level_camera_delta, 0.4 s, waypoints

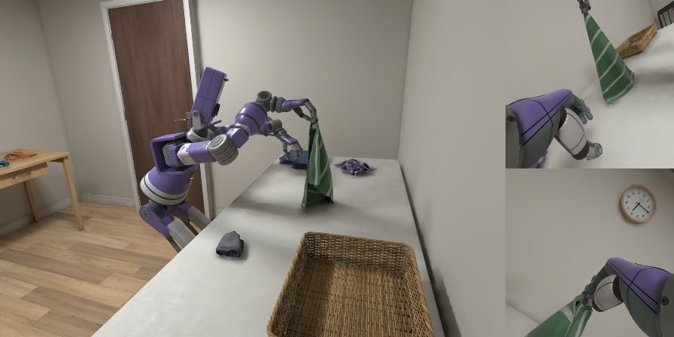R 241 199 1264, 61 76 -24, 71 -65 -27, 0, tips 15 44 124, 23 55 127, 6 44 122, -13 47 121. L 198 460 1639, 17 97 -20, -62 26 74, 47, tips 15 -16 124, 21 -78 125, 4 -78 125, -13 -78 122. Base. Camera 1393, -1 30 95, 100 5 0

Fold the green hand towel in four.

R510544445502503504500t505538477i496470485m498495497r500500500 L500500500500500500501t500500500i500500500m500500500r500499500 B500500500
